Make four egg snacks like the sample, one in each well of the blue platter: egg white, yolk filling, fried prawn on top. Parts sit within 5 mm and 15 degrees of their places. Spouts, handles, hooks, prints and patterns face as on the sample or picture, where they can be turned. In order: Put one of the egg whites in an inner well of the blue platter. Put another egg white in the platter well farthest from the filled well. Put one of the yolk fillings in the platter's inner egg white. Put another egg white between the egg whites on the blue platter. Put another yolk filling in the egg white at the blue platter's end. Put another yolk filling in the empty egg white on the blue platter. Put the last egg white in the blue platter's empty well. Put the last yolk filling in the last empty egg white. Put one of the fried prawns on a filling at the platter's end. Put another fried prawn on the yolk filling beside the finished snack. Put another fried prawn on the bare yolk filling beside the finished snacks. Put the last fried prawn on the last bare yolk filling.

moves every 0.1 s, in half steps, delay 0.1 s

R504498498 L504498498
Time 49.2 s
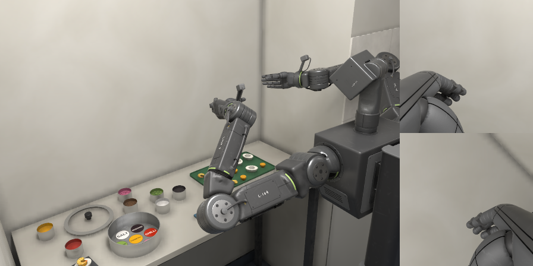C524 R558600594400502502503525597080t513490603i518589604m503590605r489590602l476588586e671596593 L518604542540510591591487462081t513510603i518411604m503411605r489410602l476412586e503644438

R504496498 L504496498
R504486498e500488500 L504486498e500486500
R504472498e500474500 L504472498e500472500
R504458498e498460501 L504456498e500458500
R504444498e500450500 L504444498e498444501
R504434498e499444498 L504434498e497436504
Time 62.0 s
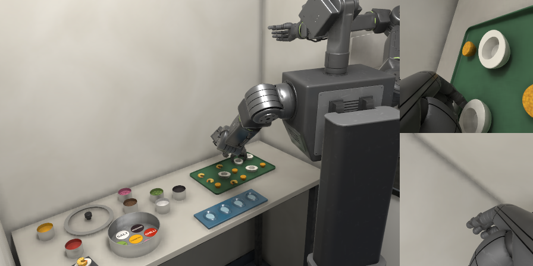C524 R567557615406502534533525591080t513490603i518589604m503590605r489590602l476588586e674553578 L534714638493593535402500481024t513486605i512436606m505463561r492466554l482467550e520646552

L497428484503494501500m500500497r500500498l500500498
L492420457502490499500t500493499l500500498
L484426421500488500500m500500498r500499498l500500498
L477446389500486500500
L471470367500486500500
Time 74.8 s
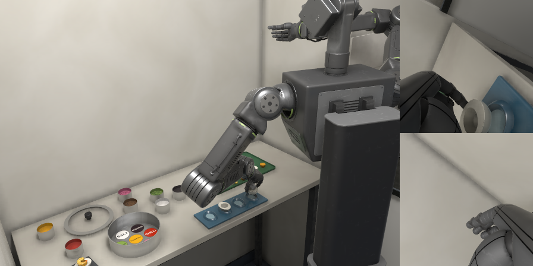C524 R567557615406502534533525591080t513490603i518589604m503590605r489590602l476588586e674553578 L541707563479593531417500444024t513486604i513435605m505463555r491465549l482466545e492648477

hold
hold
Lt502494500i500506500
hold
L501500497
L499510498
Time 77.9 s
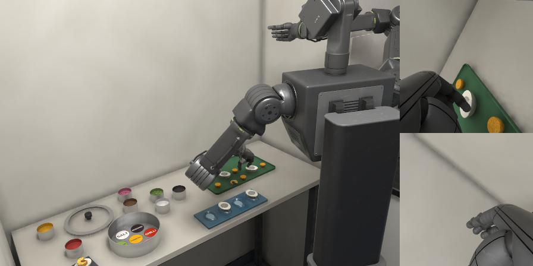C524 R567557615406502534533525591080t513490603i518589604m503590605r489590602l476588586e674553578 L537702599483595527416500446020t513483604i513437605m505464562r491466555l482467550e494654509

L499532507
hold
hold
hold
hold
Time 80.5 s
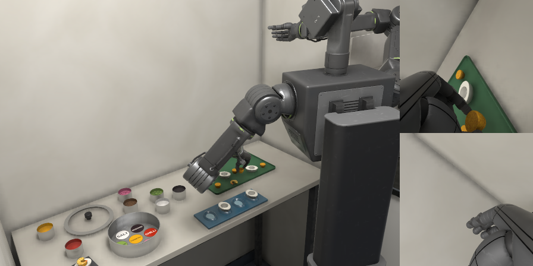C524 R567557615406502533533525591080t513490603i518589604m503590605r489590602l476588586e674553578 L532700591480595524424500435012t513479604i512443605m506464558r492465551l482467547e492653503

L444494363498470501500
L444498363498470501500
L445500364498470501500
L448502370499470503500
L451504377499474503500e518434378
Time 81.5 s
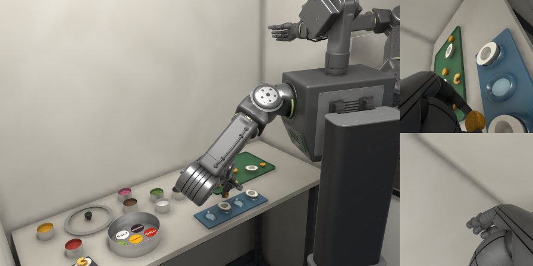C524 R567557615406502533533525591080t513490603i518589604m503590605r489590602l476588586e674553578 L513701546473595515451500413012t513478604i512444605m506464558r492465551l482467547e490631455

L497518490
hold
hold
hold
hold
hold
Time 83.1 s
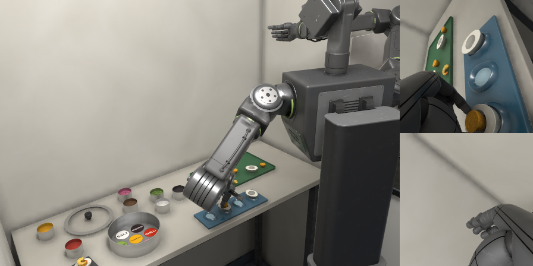C524 R567557615406502534533525591080t513490603i518589604m503590605r489590602l476588586e674553578 L512710544472595513454499411015t513480604i512442605m506464558r492465551l482467547e495635454

Li500498500m500500502r500500502l501500501
L502500499t500501500m500500503
L502492499m500500504
L502476499r500500502l500500501
L503456510501498502500t500506500i500494500l500500501
L504440531501494502500t500512500i500489500l500500501
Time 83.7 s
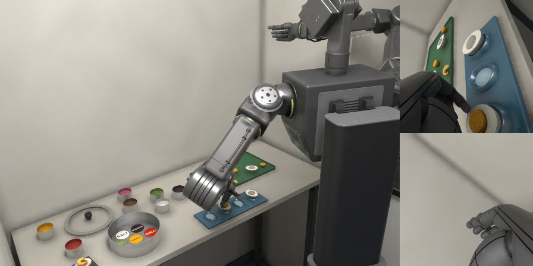C524 R567557615406502534533525591080t513490603i518589604m503590605r489590602l476588586e674553578 L512709544472595513454499411017t512481604i513439605m506464562r492465553l482467548e495634453

L507442564501492502500r500500501l500500501
L508456598503490501500
L510474624502488499500r500501501
L509486641502488499500
L509492647500488500500
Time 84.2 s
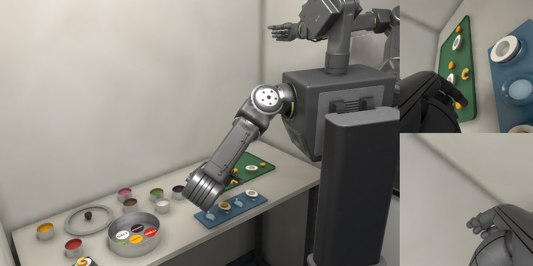C524 R567557615406502534533525591080t513490603i518589604m503590605r489590602l476588586e674553578 L513700557471595513459499409034t512493604i512429605m505464562r492466555l482468550e494641462

L511494646501488502500
L511494646503488501500
L513496645503488501500
L512500639503488501500
L511508628503488501500
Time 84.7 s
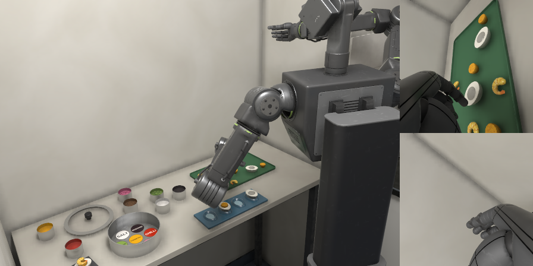C524 R567557615406502534533525591080t513490603i518589604m503590605r489590602l476588586e674553578 L514699587470595510467499406035t512493604i512428605m505464562r492466555l482468550e499657489

L509522605503490501500
L506536577503492501500
L505544547503494501500
L502544521
L501534506
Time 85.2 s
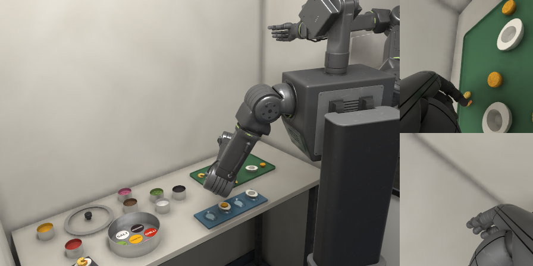C524 R567557615406502534533525591080t513490603i518589604m503590605r489590602l476588586e674553578 L516704607468595508474500404035t512493604i512428605m505464562r492466555l482468550e507662508

L500520500500498500500
hold
hold
hold
hold
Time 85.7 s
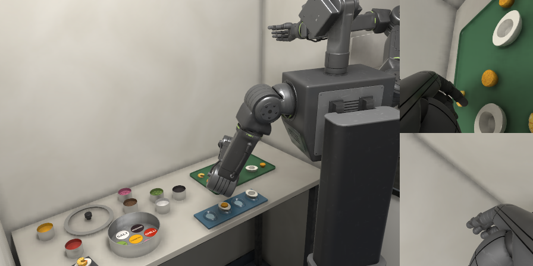C524 R567557615406502534533525591080t513490603i518589604m503590605r489590602l476588586e674553578 L516708609468594508475500403035t512493604i512428605m505464562r492466555l482468550e509663509

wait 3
L500500496
hold
hold
L499498498
hold
hold
L502512499
L502524499
L502532499
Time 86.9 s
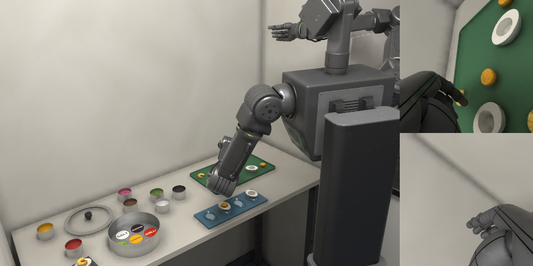C524 R567557615406502534533525591080t513490603i518589604m503590605r489590602l476588586e674553578 L515709608468594508475500403035t512493604i512428605m505464562r492466555l482468550e509663509

L502530499t500495500i500503500
L501522497t500493500i500505500
L501514497i500505500
L501508497t500495500i500505500
Lt500496500i500505500
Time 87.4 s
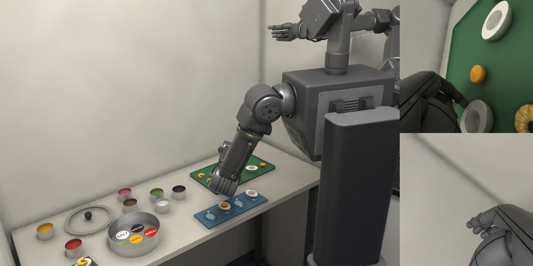C524 R567557615406502534533525591080t513490603i518589604m503590605r489590602l476588586e674553578 L516714608468594508475500403027t512487604i512433605m505464562r492466555l482468550e511664509

Li500502500
Li501503500
Lt501495500i501506500m500500498r500500498l501499498
Lm500500497
L501492497t501494499i500507499r500500497
L501478497t501493499m500500497l500500498
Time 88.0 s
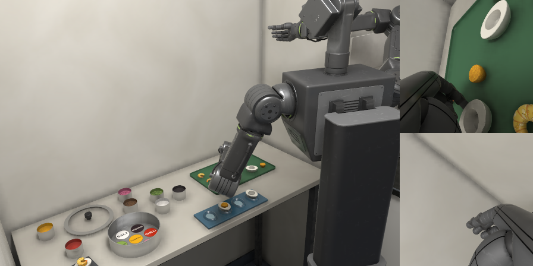C524 R567557615406502534533525591080t513490603i518589604m503590605r489590602l476588586e674553578 L516714608468594508475500403024t512486604i513435606m506464561r492466554l482467548e511664509

L502456495500506500500m500500497r500500498
L503432488500514500500r500500498l500500498
L506422466500526500500
L511426432500534500500
L518444400500540500500
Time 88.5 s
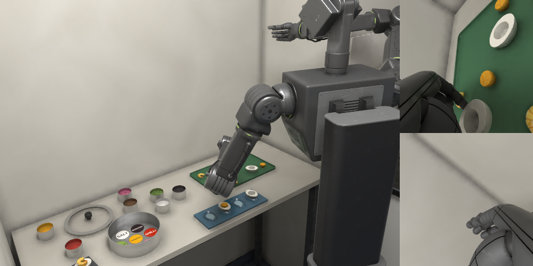C524 R567557615406502534533525591080t513490603i518589604m503590605r489590602l476588586e674553578 L516706607469594510469500405024t513486604i512435605m506464557r492466551l482467546e506662508

L524466375499542498500m500499499r500499499l500499499
L527484364499544498500e433446390
L529494359499544498500
L529498359497544499500
L528500362498542501500
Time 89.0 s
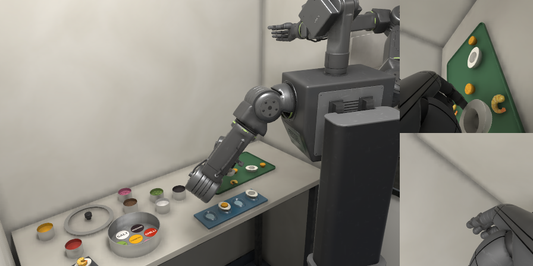C524 R567557615406502533533525591080t513490603i518589604m503590605r489590602l476588586e674553578 L520699585473594519444500417024t513486604i512435605m505463556r492466550l482466545e493653488

L527506369498540501500
L524512381499538498500
L521524401499534498500
L514536424499528498500t499494499
L509542451498522501500
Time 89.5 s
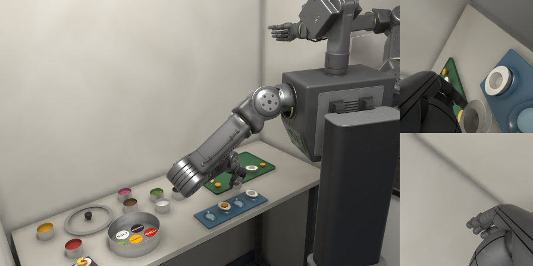C524 R567557615406502533533525591080t513490603i518589604m503590605r489590602l476588586e674553578 L525700560479594525424500435024t513486604i512435605m506463556r492465550l482466545e482636474

L505538473498516501500
L503530488
L502516495500506500500
hold
hold
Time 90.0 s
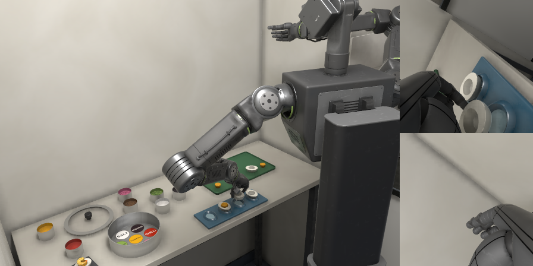C524 R567557615406502534533525591080t513490603i518589604m503590605r489590602l476588586e674553578 L526707554482595527417500444024t512486604i512435605m506463556r492465550l482466545e480633474

hold
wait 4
L504500498
hold
hold
hold
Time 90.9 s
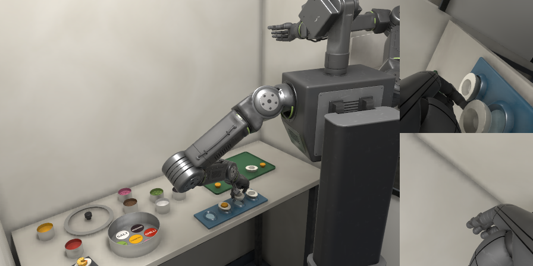C524 R567557615406502534533525591080t513490603i518589604m503590605r489590602l476588586e674553578 L526707554482595527417500445024t512486604i512435605m505463556r492465550l482466545e480633474

L502510499
L503522501499498498500t501493500
L503528501
L502526499t501495500i501505500
L501518497t500498500i500502500
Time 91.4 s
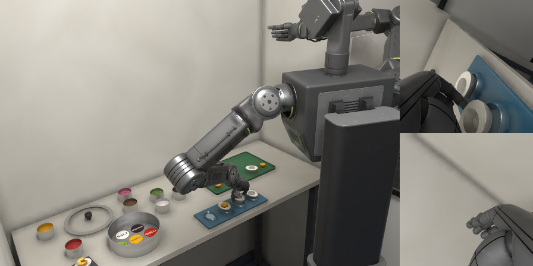C524 R567557615406502534533525591080t513490603i518589604m503590605r489590602l476588586e674553578 L526711554482595527417500444024t512486605i512435605m506463556r492465550l482466545e480634474

Lt500501500i500499500
L502504499i500499500
Lt500502500i500498500
L502500499t500503500i500498500
Lt500504500i500496500
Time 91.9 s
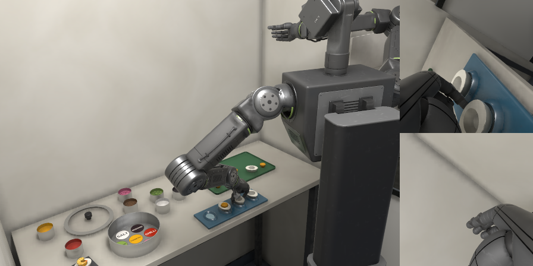C524 R567557615406502534533525591080t513490603i518589604m503590605r489590602l476588586e674553578 L526713554482595527417500444027t512488605i512433605m505463556r492465550l482466545e481636475

Lm500500502r500500502l500500501
Lm500501504r500501504l500502502
L501490497m500500505l500501503
L501476497t501501500m500500504r500500503l500500502
L498452505t501495500i501505500m500500503r500500502l501500504
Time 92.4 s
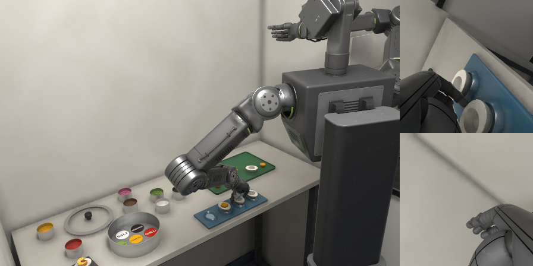C524 R567557615406502534533525591080t513490603i518589604m503590605r489590602l476588586e674553578 L526712554482595526417500444032t512491605i512430605m506463560r492466553l482467547e481635475

L491430518r500500502
L477426545i500505500
L459440576498498501500t500499500i500502500e469478555
L444460603t500494499i500506499m500500499r500500498l500500499e478496573
L434478619497498499500t499500500i500501500m499500500r499500500l500500499e489514581
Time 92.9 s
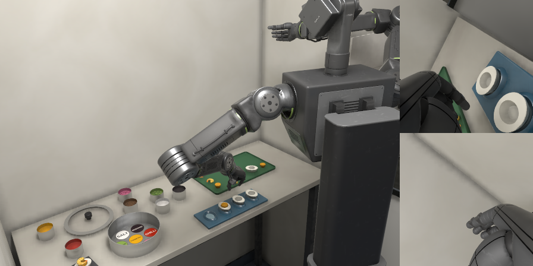C524 R567557615406502534533525591080t513490603i518589604m503590605r489590602l476588586e674553578 L522701562482595526418500443025t513487605i513435605m505463562r492466556l483467550e476630479

L433494622499498498500t500495499i500505499m500500499r500500499
L437506613t500501500i500498500m500500501r500500501l500500501
L450522593
L464536567500498500500
L480544541
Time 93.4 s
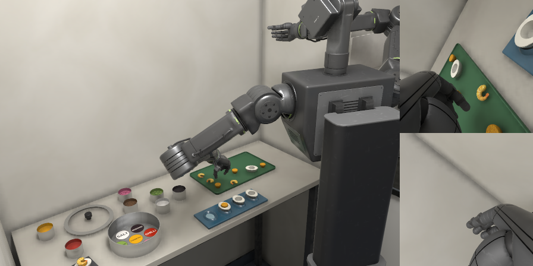C524 R567557615406502534533525591080t513490603i518589604m503590605r489590602l476588586e674553578 L509701584483595525418500443022t513484604i513437605m505464562r492466555l482467550e476634494

L490542520
L498532505
L500518500
hold
hold
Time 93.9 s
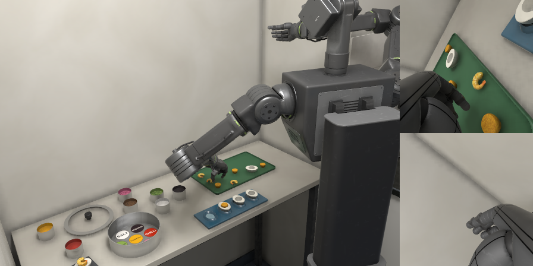C524 R567557615406502534533525591080t513490603i518589604m503590605r489590602l476588586e674553578 L507708588483595524418500442023t513485604i513436605m505463563r492466556l482467550e479640499

hold
L501512497
L501526497
L501534497
L501530497t500497500i500502500
L501522497t500495500i500504500
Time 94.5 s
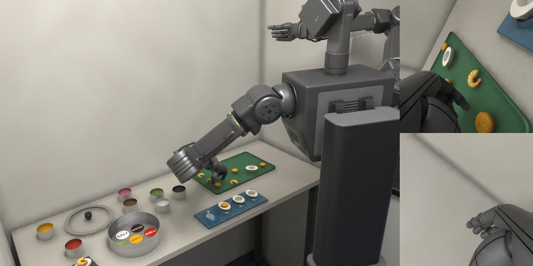C524 R567557615406502534533525591080t513490603i518589604m503590605r489590602l476588586e674553578 L507712588482595524418500442023t513485604i513436605m505463563r492466556l482467550e480641499

L501514497
L501508497t500496500i500504500
Lt500497500i500503500
L502500499t500497500i500503500
Lt500497500i500503500
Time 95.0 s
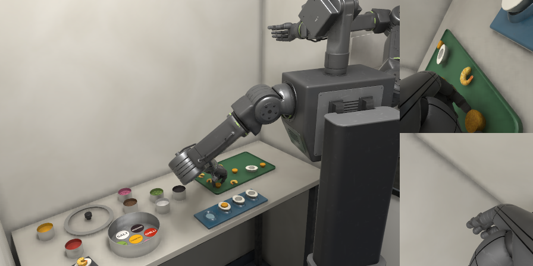C524 R567557615406502534533525591080t513490603i518589604m503590605r489590602l476588586e674553578 L507715588482595524418500442015t513479604i513441605m505463563r492466556l482467550e481643499

Lt499500500i499500500
Lt500497499i500503499m500500498r500500498l500500498
L502490499m500500497
L502474499t501496499i501504499r500500497
L506448495500506500500m500500497l500500498
L514424489500512500500r500500498
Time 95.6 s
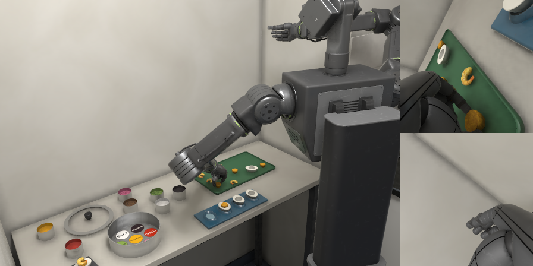C524 R567557615406502534533525591080t513490603i518589604m503590605r489590602l476588586e674553578 L507714588482595524419500442013t513478604i513442605m505463560r492466554l482467549e481642499

L537416471500520500500i500503500m500500498r500499498l500499498
L567426450500524500500
L595448429499528498500
L613472416499530498500
L615488413499530498500
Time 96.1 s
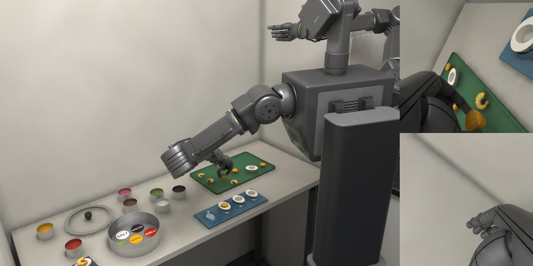C524 R567557615406502534533525591080t513490603i518589604m503590605r489590602l476588586e674553578 L515700582485595526412500452012t513478604i513442605m505463558r492466551l482466546e476635496

L613498416499528498500
L600508427500524500500
L582516440499520498500
L559524456500516500500
L538528473499512498500
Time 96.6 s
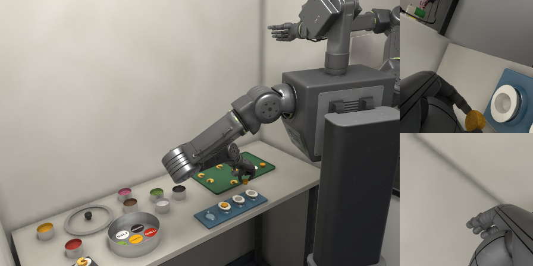C524 R567557615406502534533525591080t513490603i518589604m503590605r489590602l476588586e674553578 L536700567490595528405500469012t513477604i513443605m505463558r492466551l482466546e477636491

L519526484500508500500
hold
hold
hold
hold
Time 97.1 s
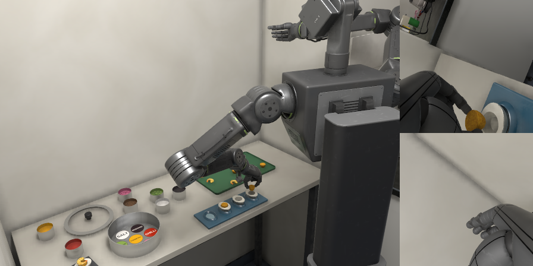C524 R567557615406502534533525591080t513490603i518589604m503590605r489590602l476588586e674553578 L541704564492595529403500475012t513477604i513443605m505463558r492466551l482466546e479639490

L502512499
L500524500
L500530500500502500500
L500526500t499498500
L501518497t500499500i500501500
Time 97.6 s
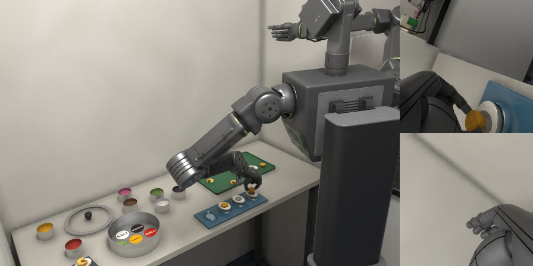C524 R567557615406502534533525591080t513490603i518589604m503590605r489590602l476588586e674553578 L540708564492595529403500475012t513477604i513443605m505463558r492466551l482466546e480640491

L502510499500500500500t500501500i500499500
L502504499t500501500i500498500
Lt500502500i500498500
hold
Lt500502500
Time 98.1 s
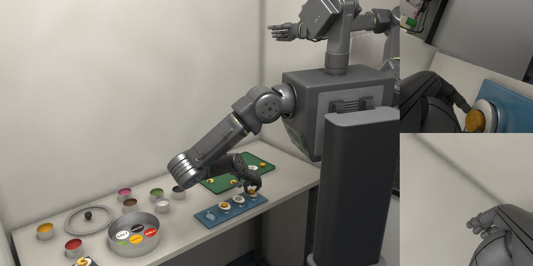C524 R567557615406502534533525591080t513490603i518589604m503590605r489590602l476588586e674553578 L541710564493596529403500475014t513479604i513441605m505463558r492466551l482466546e481641491

Lt500502500i500499500m500500502r500500502l500500501
Lt500502500m500500504r500501502l500501502
L501492497t500502500i500499500r500501503
L501478497m500500503r500500502l501501502
L504460507t500504500i500497500r500500502
L509444522500498500500l500500501
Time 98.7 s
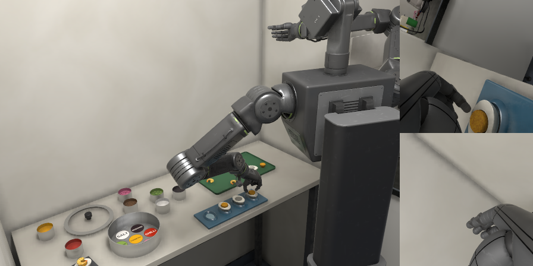C524 R567557615406502534533525591080t513490603i518589604m503590605r489590602l476588586e674553578 L541708564493595529403500475018t512482604i513439605m505464562r492466554l482467549e480641491

L519442548l500500501
L530454579503496501500e532542551
L538470606503496501500
L544484621503494501500
L546492627503494501500
